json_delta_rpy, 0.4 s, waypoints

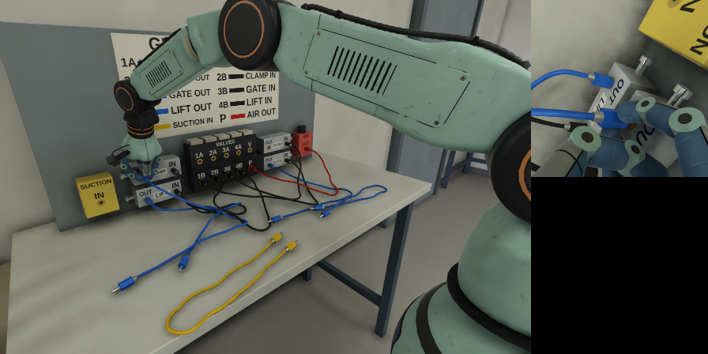R 733 198 125, 40 -1 -92, 92 -2 40, 19, tips 0 28 100, 11 1 142, -14 -1 142. Base. Camera -42 385 413, 72 -58 -37, -63 -78 -1

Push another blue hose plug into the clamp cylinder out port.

{"arm": {"position": {"x": -2.7, "y": 0.0, "z": 0.5}, "rotation": {"roll": 0.0, "pitch": -0.4, "yaw": 0.0}, "grip": 0.03, "thumb": {"thumb_x": 0.0, "thumb_y": -0.1, "thumb_z": 0.1}, "index": {"index_x": -13.4, "index_y": 2.0, "index_z": -6.0}, "middle": {"middle_x": 14.3, "middle_y": 3.2, "middle_z": -5.4}}, "base": {"forward": 0.1, "left": 0.0, "turn_left": 0.0}}
